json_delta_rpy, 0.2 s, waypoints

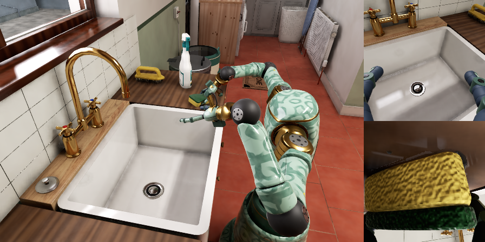R 410 -228 912, 64 31 -71, -44 90 0, 48, tips 0 -29 96, 0 31 97. L 370 230 1129, 79 -46 -41, -50 -86 0, 76, tips 0 44 97, 0 -43 97. Camera 274 828 1523, 17 -80 -57, -98 -21 0

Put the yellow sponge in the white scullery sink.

{"right": {"position": {"x": -10.9, "y": -1.3, "z": -0.7}, "grip": 0.36, "thumb": {"thumb_x": 0.0, "thumb_y": 8.8, "thumb_z": 0.0}, "index": {"index_x": 0.0, "index_y": -15.0, "index_z": -2.0}}, "left": {"position": {"x": -0.3, "y": 0.2, "z": 0.1}, "thumb": {"thumb_x": 0.0, "thumb_y": 0.7, "thumb_z": -0.5}, "index": {"index_x": 0.0, "index_y": -0.5, "index_z": 0.1}}}
